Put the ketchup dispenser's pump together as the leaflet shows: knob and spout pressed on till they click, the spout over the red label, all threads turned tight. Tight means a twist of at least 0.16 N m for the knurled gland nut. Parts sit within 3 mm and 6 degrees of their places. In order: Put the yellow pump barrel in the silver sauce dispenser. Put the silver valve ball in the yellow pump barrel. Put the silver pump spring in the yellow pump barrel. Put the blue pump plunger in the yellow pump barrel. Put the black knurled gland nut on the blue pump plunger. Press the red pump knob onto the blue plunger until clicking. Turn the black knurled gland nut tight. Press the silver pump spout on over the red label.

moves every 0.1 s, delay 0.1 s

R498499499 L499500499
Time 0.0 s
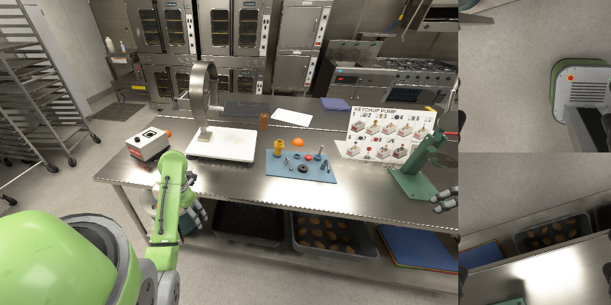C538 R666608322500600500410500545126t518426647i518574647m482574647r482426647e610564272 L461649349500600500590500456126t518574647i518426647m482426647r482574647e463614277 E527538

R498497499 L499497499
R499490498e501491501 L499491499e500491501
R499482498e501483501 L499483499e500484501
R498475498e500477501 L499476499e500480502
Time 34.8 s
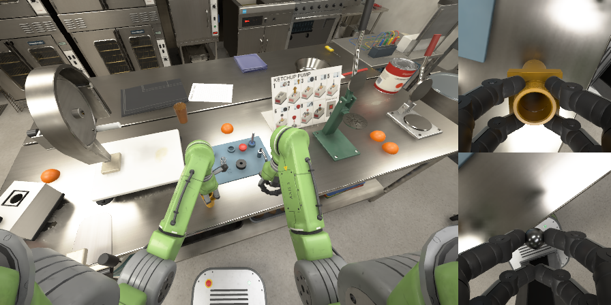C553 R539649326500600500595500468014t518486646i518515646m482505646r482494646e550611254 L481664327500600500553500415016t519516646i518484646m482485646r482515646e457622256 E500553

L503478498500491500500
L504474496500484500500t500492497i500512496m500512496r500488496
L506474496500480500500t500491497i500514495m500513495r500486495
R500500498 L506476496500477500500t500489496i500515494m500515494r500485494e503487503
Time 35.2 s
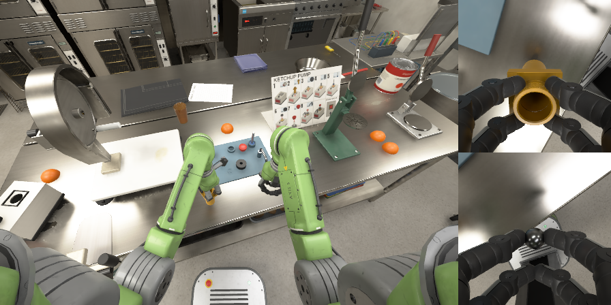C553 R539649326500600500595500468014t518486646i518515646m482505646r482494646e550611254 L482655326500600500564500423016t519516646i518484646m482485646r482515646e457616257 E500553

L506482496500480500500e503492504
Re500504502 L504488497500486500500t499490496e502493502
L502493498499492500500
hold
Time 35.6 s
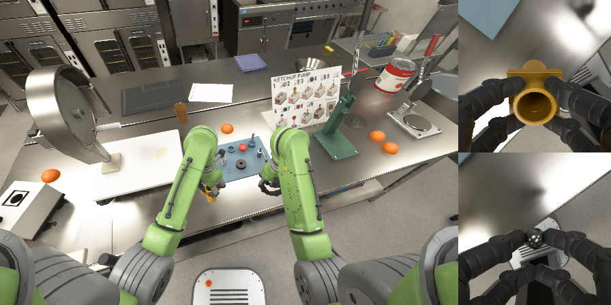C553 R539649326500600500595500467014t518486646i518515646m482505646r482494646e550612254 L485648325500600500583500444015t519515646i518484646m482485646r482515646e458611257 E500553

L500499499500499500500
R500499499
hold
Ri500482492
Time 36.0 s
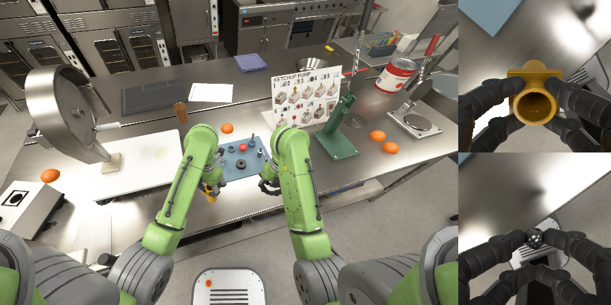C553 R539649326500600500595500468014t518486646i518515646m482505646r482494646e550612254 L485647325500600500585500447015t519515646i518484646m482485646r482515646e458610258 E500553

hold
R500499498
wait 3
B500501501
B500506502
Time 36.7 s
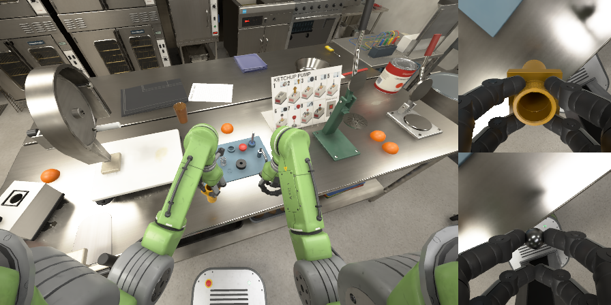C553 R539649326500600500595500468014t518486646i518515646m482505646r482494646e550612254 L485647325500600500585500447015t519515646i518484646m482485646r482515646e458610258 E500553

B499513505
B499519508
B499525510
R495499499500500499500 B498531512
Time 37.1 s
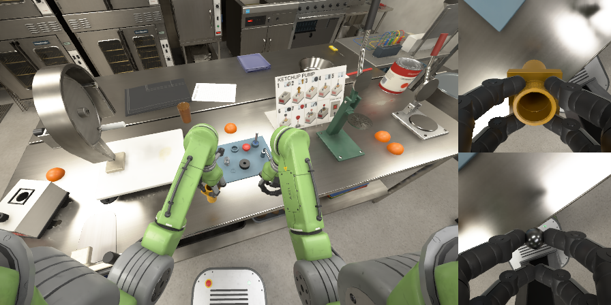C553 R539649326499600500595501468014t518486646i518515646m482505646r482494646e548612254 L484647325500600500585500447015t519515646i518484646m482485646r482515646e456610257 E499553

R497499499 B497537515
B497542517
B497547519
B496551521
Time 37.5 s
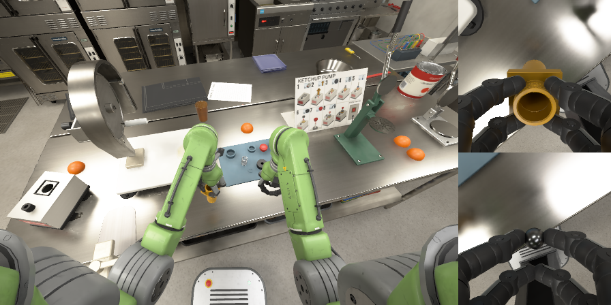C553 R539649326500600500595500468014t518486646i518515646m482505646r482494646e549612254 L484647325500600500585500447015t519515646i518484646m482485646r482515646e457610257 E500553

B496555523
B496558524
B496561524
B495563525
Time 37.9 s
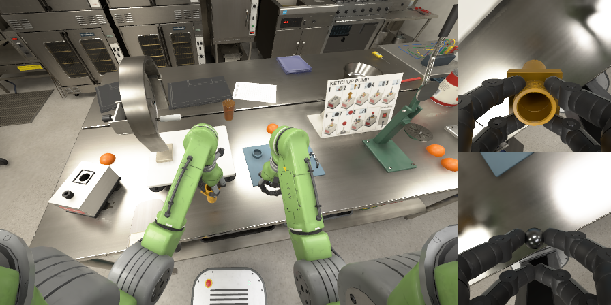C553 R539649326500600500595500468014t518486646i518515646m482505646r482494646e550612254 L485647325500600500585500447015t519515646i518484646m482485646r482515646e457610257 E499553

B495564526
B495565527
B495565527
B495565526
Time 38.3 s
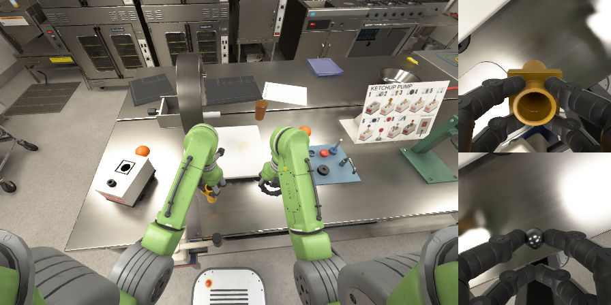C553 R539649325500600500595500467014t518486646i518515646m482505646r482494646e550612254 L485647325500600500585500447015t519515646i518484646m482485646r482515646e458610257 E500553

B495563525
B495561525
B496559525
B496556523
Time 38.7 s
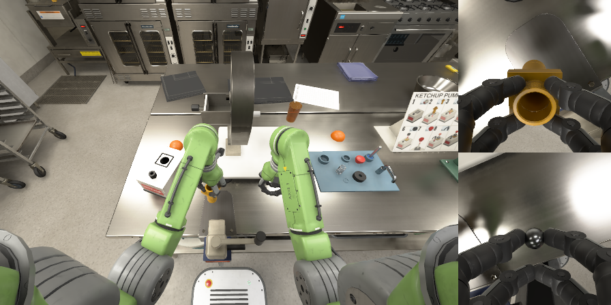C553 R540649325500600500595500468013t518486646i518515646m482505646r482494646e551612254 L485647325500600500585500447015t519515646i518484646m482485646r482515646e459610257 E500553

B496552521
B497548519
B497543518
B497538516
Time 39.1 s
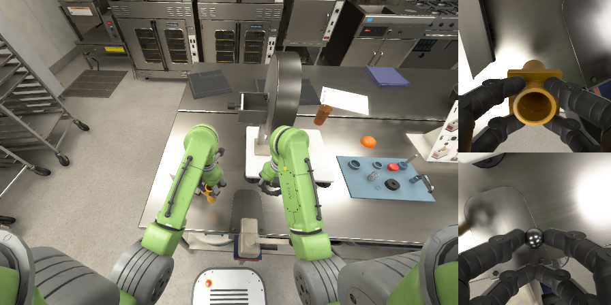C553 R540648326500600500595500468013t518486646i518515646m482505646r482494646e551612254 L485647325500600500585500447015t519515646i518484646m482485646r482515646e459610258 E500553

B498533513
B499527510
B499520508
B499514506
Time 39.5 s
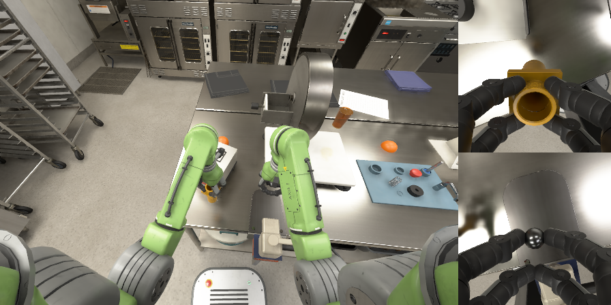C553 R540648326500600500595500467013t518486646i518515646m482505646r482494646e551612254 L485647325500600500585500447015t519515646i518484646m482485646r482515646e459610258 E500553

B499508503
hold
hold
hold
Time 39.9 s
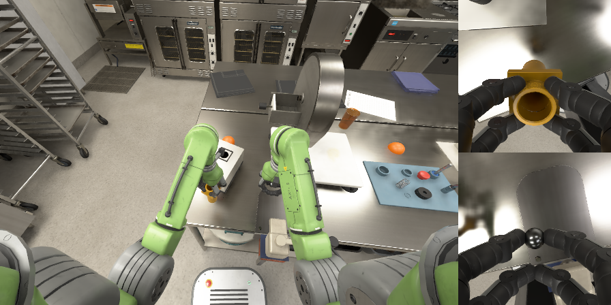C553 R540648326500600500595500467013t518486646i518515646m482505646r482494646e551612254 L485647325500600500585500447015t519515646i518484646m482485646r482515646e459610258 E500553

hold
hold
hold
hold
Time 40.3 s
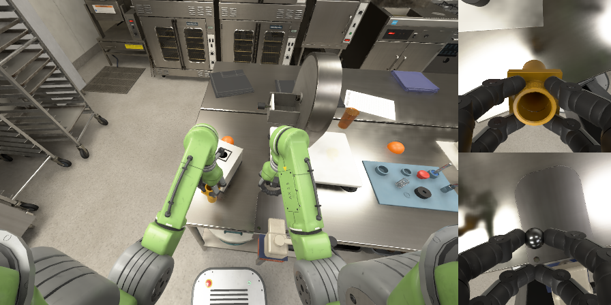C553 R539649326500600500595500468013t518486646i518515646m482505646r482494646e550612254 L485647325500600500585500447015t519515646i518484646m482485646r482515646e458610258 E500553

hold
hold
L507499498
L514498498
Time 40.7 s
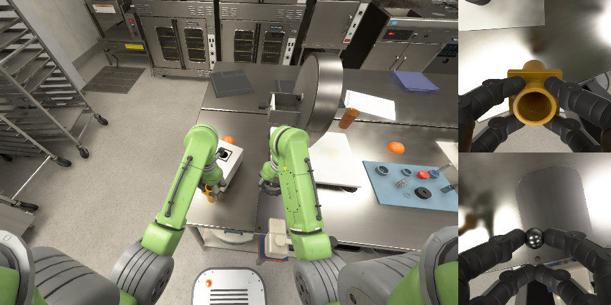C553 R539649326500600500595500468013t518486646i518515646m482505646r482494646e550612254 L485647325500600500585500447015t519515646i518484646m482485646r482515646e458610258 E500553

L525497498500499500500
L535495499
L539491504500499500500
L537486512
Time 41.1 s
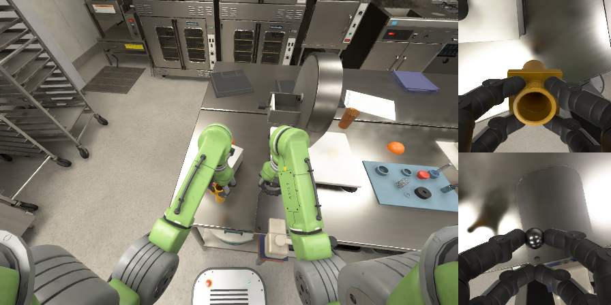C553 R539649326500600500595500468013t518486646i518515646m482505646r482494646e550612254 L496646325500600500585500448015t519515646i518484646m482485646r482515646e462608261 E500553

L529479523501498499500
L521473533501498499500e521482534
L513471540501498499500
L506471544
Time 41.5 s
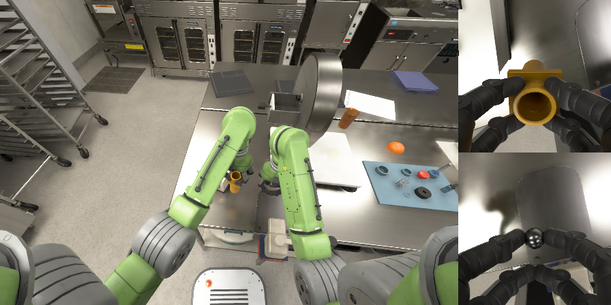C553 R539649326500600500595500468013t518486646i518515646m482505646r482494646e550612254 L508638335499600499586500449015t519515646i518484646m482485646r482515646e470600273 E500553

L501474547501499499500
L496478549501499499500
L488486547501498499500
Re500501501 L480494544e497481530
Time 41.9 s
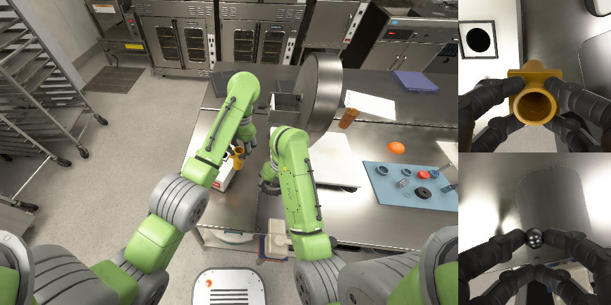C553 R539649325500600500595500468013t518486646i518515646m482505646r482494646e550612254 L510627355500600498587500451015t519515646i518484646m482485646r482515646e477589290 E500553

L474502537502499500500
L471506529502499500500
L475508518
L481505510
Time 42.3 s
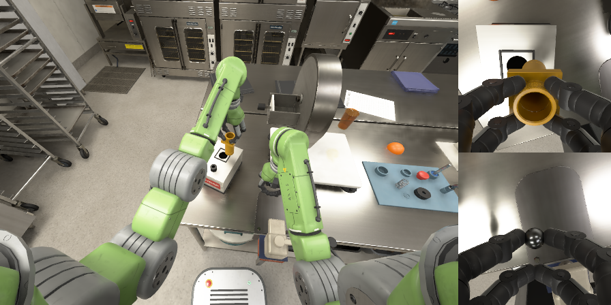C553 R539650325500600500595500468013t518486646i518515646m482505646r482494646e550613253 L501629371500600498588500453015t519515646i518484646m482485646r482515646e474584302 E500553

L489503504
L496500500501499500500
hold
L499500499501500500500
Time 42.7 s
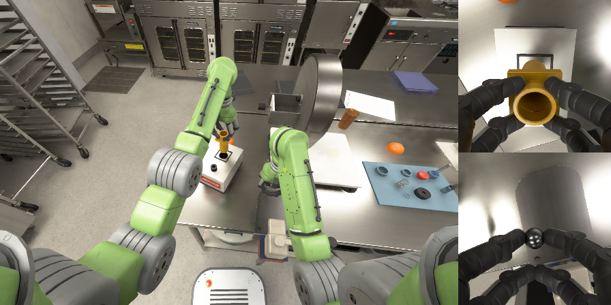C553 R539649325500600500595500468013t518486646i518515646m482505646r482494646e550613253 L496630374500600499588500453015t519515646i518484646m482485646r482515646e472586303 E500553

hold
L499499499
hold
hold
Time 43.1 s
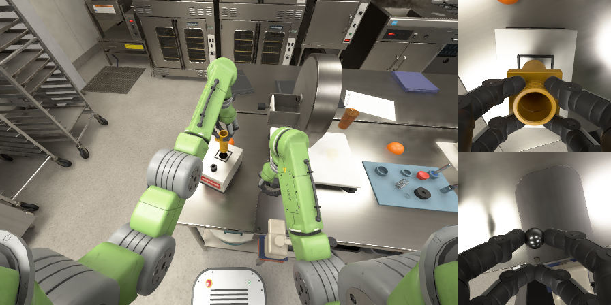C553 R539650325500600500595500468013t518486646i518515646m482505646r482494646e550613253 L496630375500600500589500453015t519515646i518484646m482485646r482515646e472586303 E500553

hold
L499498497
hold
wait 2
L499501497
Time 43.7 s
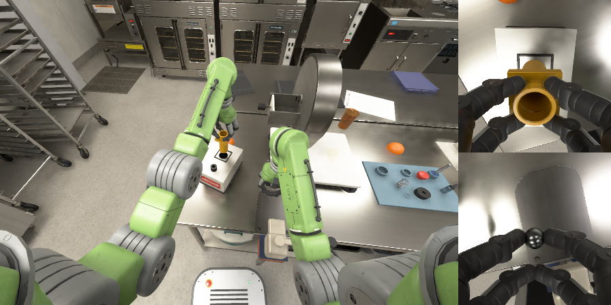C553 R539649325500600500595500468013t518486646i518515646m482505646r482494646e550613253 L496630374500600500588500453015t519515646i518484646m482485646r482515646e472586303 E500553

L498504495500500499500
L497507493501500499500
L497509493501501499500
L498510495
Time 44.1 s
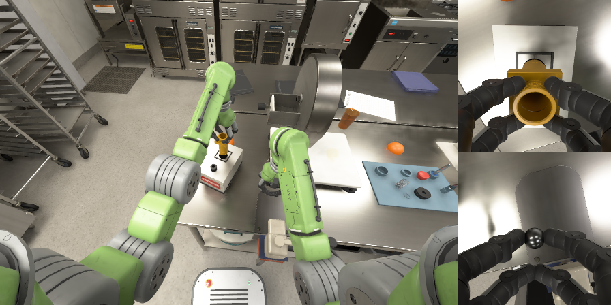C553 R539650325500600500595500468013t518486646i518515646m482505646r482494646e550613253 L495633372501600501588500453015t519515646i518484646m482485646r482515646e471588301 E500553

L498510497
L499509498
L500508499
L500505499
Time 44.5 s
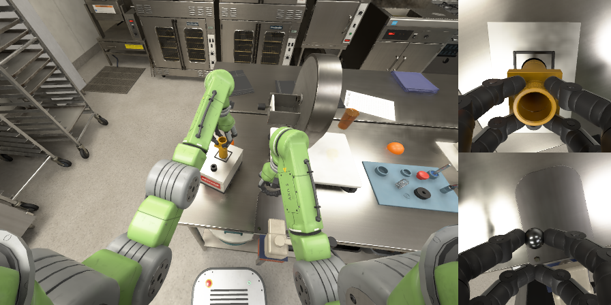C553 R539649325500600500595500468013t518486646i518515646m482505646r482494646e550613254 L495637372501600501588499453015t519515646i518484646m482485646r482515646e471592299 E500553

L499502499
Li501515494m501514494r501485493
hold
L500499498
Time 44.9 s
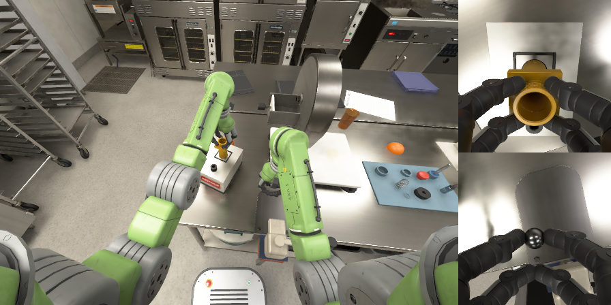C553 R539649325500600500595500468013t518486646i518515646m482505646r482494646e550613253 L495639372501600501588499453015t519515646i518484646m482485646r482515646e471593299 E500553

Li501515494m501514494r501485494
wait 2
L499503499e500507501
L499509499
L499517498
